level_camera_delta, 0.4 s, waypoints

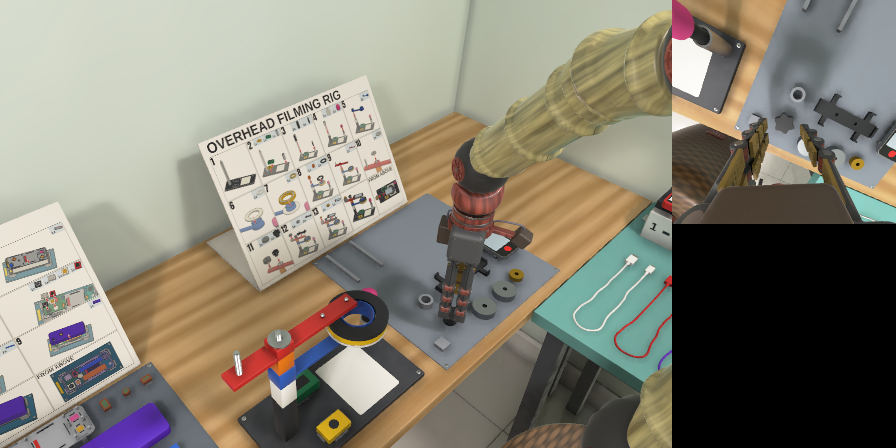R 210 728 675, 0 100 0, 33 0 95, 52. Base. Camera 795, 0 64 77, 100 0 0

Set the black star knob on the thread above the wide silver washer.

R498533501500499500500 B500500500
